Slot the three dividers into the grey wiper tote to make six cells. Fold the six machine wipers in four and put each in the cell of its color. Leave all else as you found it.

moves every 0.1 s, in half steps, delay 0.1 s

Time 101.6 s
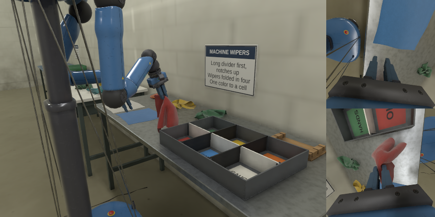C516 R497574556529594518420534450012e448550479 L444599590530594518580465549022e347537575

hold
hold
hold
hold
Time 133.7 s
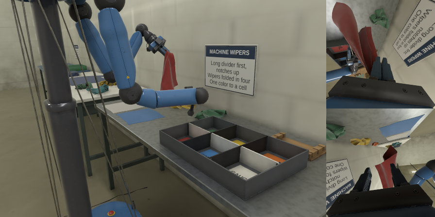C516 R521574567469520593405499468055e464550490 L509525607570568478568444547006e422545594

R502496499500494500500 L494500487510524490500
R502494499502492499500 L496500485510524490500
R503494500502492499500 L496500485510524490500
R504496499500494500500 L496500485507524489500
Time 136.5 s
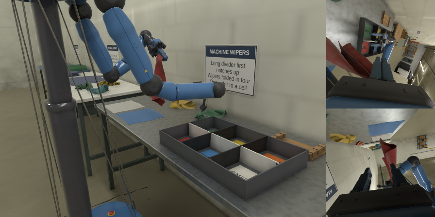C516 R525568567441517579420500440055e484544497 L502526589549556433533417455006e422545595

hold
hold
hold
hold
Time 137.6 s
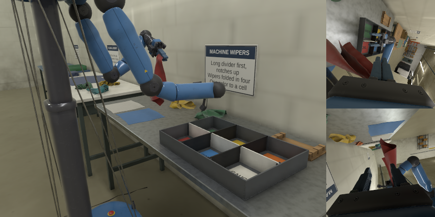C516 R525568567441517579420500440055e484544497 L502526589550556433533417455006e421545595

R490502510500494500500
R484504518501492502500
R479506522503490503500 L500500500
R475508526504488505496
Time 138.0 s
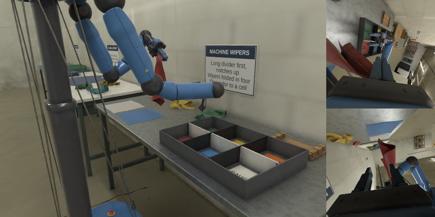C516 R522569570436516575424500436050e486543499 L502526589550556433533417455006e422545595

R470508530504484505500
R468508534505484503500
R468508534505484503500
R466510531503484503500
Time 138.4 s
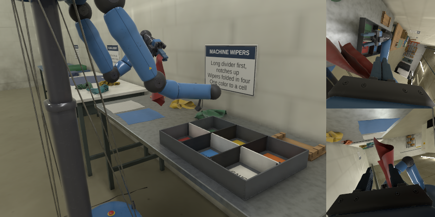C516 R515571577427511568432500427046e489541504 L502526589550556433533417455006e421545595

R464508529501486502500
R462506526501486502500
R461504524501486502500
R464504519500488500500
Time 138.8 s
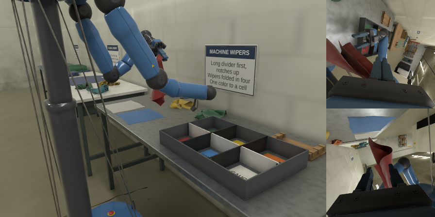C516 R506573583420509559441500419046e490539510 L502526589550556433533417455006e421545595

R471502516499492498500
R479502512500494500500
R484502508500496500500
hold
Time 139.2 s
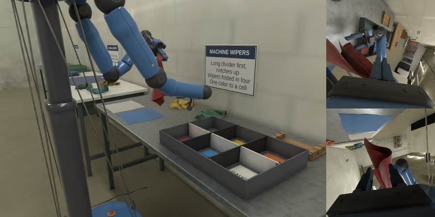C516 R501573586417509555445500417046e489539512 L502526589550556433533417455006e421545595

R497500500500498500500
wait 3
R500498500500500500460
R500498500500500500460
R500500500500500500460
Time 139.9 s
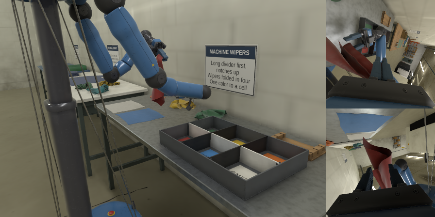C516 R501573586416509554446500416046e489539512 L502526589550556433533417455006e421545595

hold
R500500500500500500464
hold
hold
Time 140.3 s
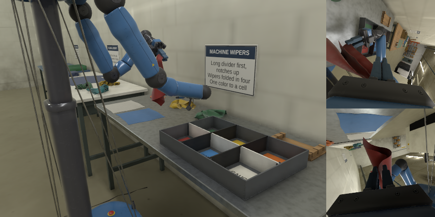C516 R501574586416509554446500416002e489539512 L502526589550556433533417455006e421545595

hold
hold
hold
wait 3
R502498499499504496500 L498502501501498502500
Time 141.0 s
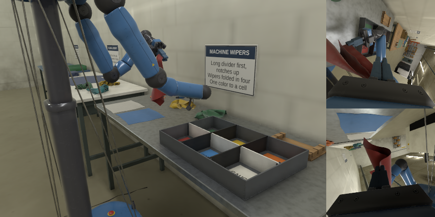C516 R501574586416509554446500416002e489539512 L502526589550556433533417455006e421545595

R503496497499506493500 L498504504501496502500
R505494493498508491500 L498506507501494502500
R508494494496510488500 L499508511501492502500
R509494492495512484500 L499510514504488502500
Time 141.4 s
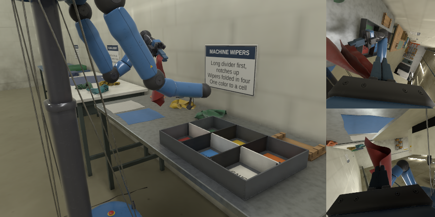C516 R502573586420515558442502419002e485542508 L502527591551557436536418456006e420545595

R512490493495516481500 L499512514504486502500
R514490491495516481500 L497514515503486503500
R515490490495516481500 L498514517503486503500
R515490490495518478500 L498512517503486503500
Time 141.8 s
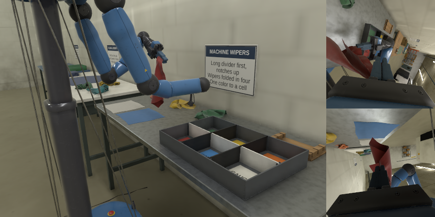C516 R505571584430529565433507426002e478545503 L502530594556559442542419458006e417547593

R512490490495516478500 L498512517504488505500
R514490491495516481500 L497514515505488503500
R515490490495516481500 L499514514504486502500
R515490490494516479500 L498514517503486503500
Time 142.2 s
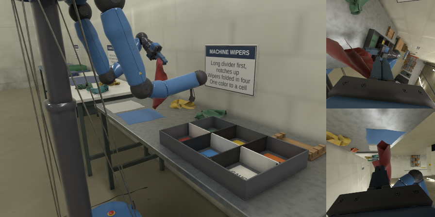C516 R508569582445542572426515434002e471548498 L501533598560562450548422460006e414547592

R515490490494518479500 L498514517503486503500
R514490491494516479500 L497516515503486503500
R514488491492514481500 L497516515503486503500
R511486494488514482500 L497516515503486503500
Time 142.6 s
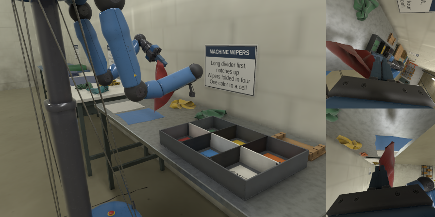C516 R512567580461553575422524443002e466549495 L501537601564564458554423464006e411548590

R510486497485514484500 L497518515503488503500
R510484497482512484500 L497520515503488503500
R509484495482512484500 L497520515501488504500
R510484497483512483500 L496520514501488504500
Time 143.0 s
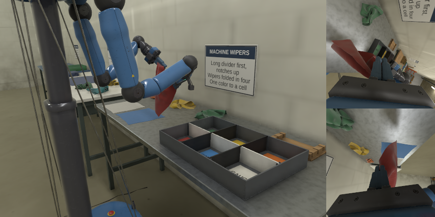C516 R514564579474565572420527447002e465549495 L500540604566566464558425468006e409549588

R510484497483512483500 L496520514503486503500
R509482495483514483500 L496520514501486502500
R509482495485514484500 L496520514500488503500
R509482495483512485500 L496520514501488504500
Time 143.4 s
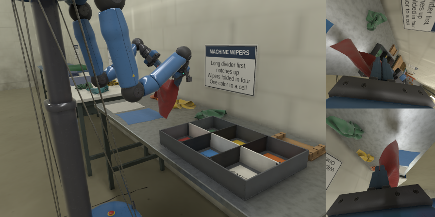C516 R516560578493577563418532452002e464549496 L500546608568568472563427474006e405550586

R509482495482512484500 L496520514503488503500
R511482494483512483500 L496520514501488502500
R511482494485512484500 L496520514501488502500
R507484497486510486500 L497516513503488503500
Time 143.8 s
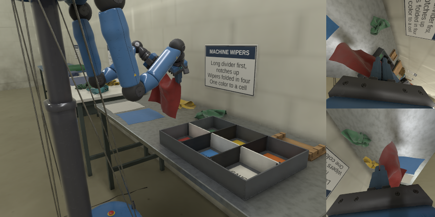C516 R519556576508585553418536455002e465549499 L499550611569569479566428479006e402550583

R505488496487508487500 L498514510501490504500
R505490496491508492500 L498510507500494503500
R504492499493506495500 L498506504500496500500
L500502503
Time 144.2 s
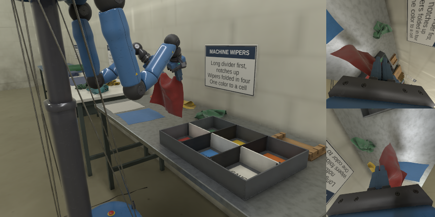C516 R520553576517588545419538457002e466548501 L498553613568571483569430483006e401550583

R502500499499500498500
R499500498 L500500500
hold
hold
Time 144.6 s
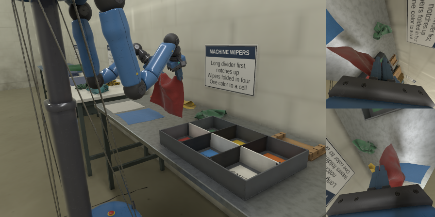C516 R520553576519588543419539457002e466548502 L498553613569571484569429483006e401550582

hold
hold
hold
hold
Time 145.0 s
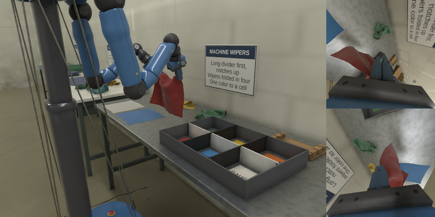C516 R520553576519588543419539457002e466548502 L498553613569571484569429483006e401550582

hold
hold
hold
hold
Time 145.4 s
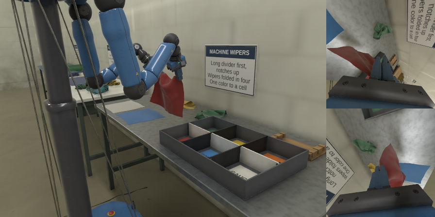C516 R520553576519588543419539457002e466548502 L498553613569571484569429483006e401550582

hold
hold
hold
hold
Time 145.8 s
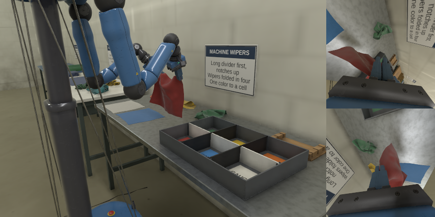C516 R520553576519588543419539457002e466548502 L498553613569571484569429483006e401550582

hold
hold
hold
hold
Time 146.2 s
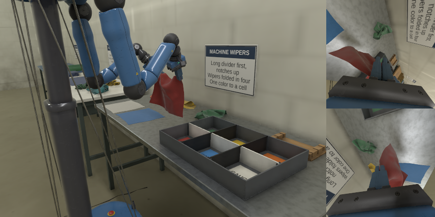C516 R520553576519588543419539457002e466548502 L498553613569571484569429483006e401550582

hold
hold
hold
hold
